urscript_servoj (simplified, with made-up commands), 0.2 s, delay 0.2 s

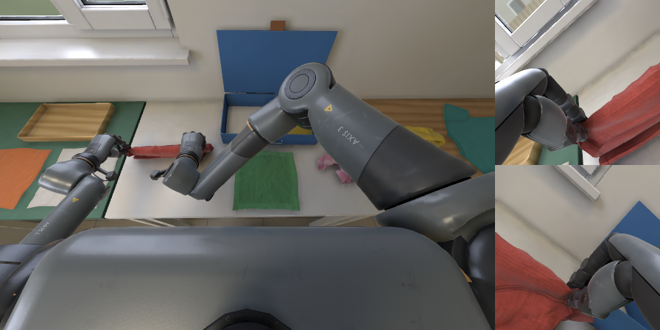R joints 90 0 -114 96 27 -92 136, 460 193 101, 44 0 -90, 90 1 44, 0, tips 15 37 124, 24 51 125, 6 52 125, -13 48 121. L joints -38 54 6 118 19 -15 35, 456 463 95, 43 1 -90, -90 -1 -43, 0, tips 15 -38 124, 24 -51 125, 6 -53 125, -13 -48 121. Torso joints 671. Base. Head 0 63. Camera 113 0 626, 45 0 -89, 0 -100 0
right: servoj([1.5787, 0.0034, -1.9849, 1.6771, 0.4654, -1.6024, 2.3799])
right: rq_move(255)
right: set_thumb([0.015, 0.037, 0.124])
right: set_index([0.024, 0.051, 0.125])
right: set_middle([0.006, 0.052, 0.125])
right: set_ring([-0.013, 0.048, 0.121])
left: servoj([-0.6686, 0.9412, 0.1072, 2.0555, 0.3266, -0.2585, 0.6047])
left: rq_move(255)
left: set_thumb([0.015, -0.038, 0.124])
left: set_index([0.024, -0.051, 0.125])
left: set_middle([0.006, -0.053, 0.125])
left: set_ring([-0.013, -0.048, 0.121])
set_torso([0.671])
set_base([0.000, 0.000, 0.0000])
set_head([-0.0017, 1.0989])

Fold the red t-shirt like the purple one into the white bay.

right: servoj([1.6045, -0.0256, -2.0384, 1.6189, 0.3936, -1.6511, 2.4130])
right: set_thumb([0.021, 0.069, 0.108])
right: set_index([0.022, 0.030, 0.115])
right: set_middle([0.006, 0.042, 0.120])
left: servoj([-0.5954, 0.8061, 0.1068, 2.0029, 0.2500, -0.1539, 0.5488])
left: rq_move(254)
left: set_thumb([0.021, -0.072, 0.108])
left: set_index([0.022, -0.031, 0.116])
left: set_middle([0.006, -0.042, 0.120])
set_base([0.000, 0.000, -0.0004])
